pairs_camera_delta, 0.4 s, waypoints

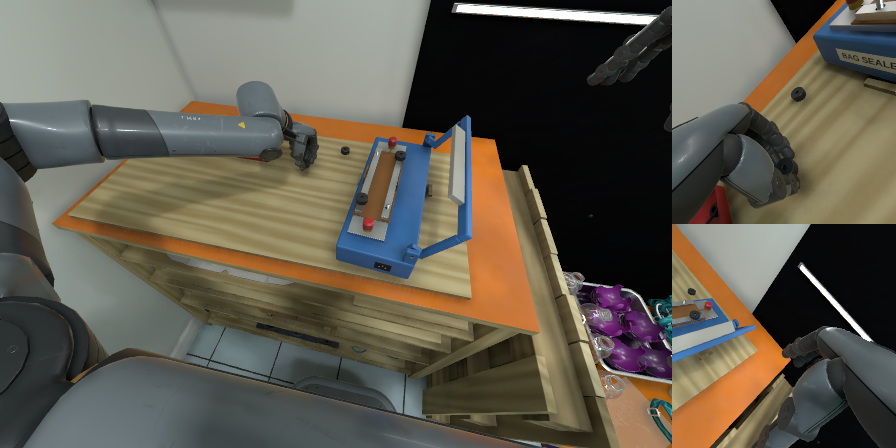R 389 -166 327, 0 61 80, -7 -79 60, 96, tips 17 -13 122, 29 106 123, 6 107 125, -18 107 121. L -82 -167 681, 0 61 79, -47 70 -54, 17, tips 17 -30 123, 25 -63 124, 6 -63 124, -13 -40 64. Base. Camera 481, 0 -60 -80

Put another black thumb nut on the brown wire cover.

R: position x=+0 y=+0 z=+0 thumb thumb_x=+0 thumb_y=+0 thumb_z=+0 index index_x=+0 index_y=+0 index_z=+0 middle middle_x=+0 middle_y=+0 middle_z=+0 ring ring_x=+0 ring_y=+0 ring_z=+0 | L: position x=+37 y=-7 z=-77 rotation rx=-0.1 ry=-11.7 rz=-15.5 grip=-15 thumb thumb_x=+1 thumb_y=-11 thumb_z=-3 index index_x=-1 index_y=+6 index_z=-2 middle middle_x=+0 middle_y=+6 middle_z=-2 ring ring_x=+0 ring_y=+0 ring_z=-4 | base forward=+0 left=+0 turn_left=+0.0
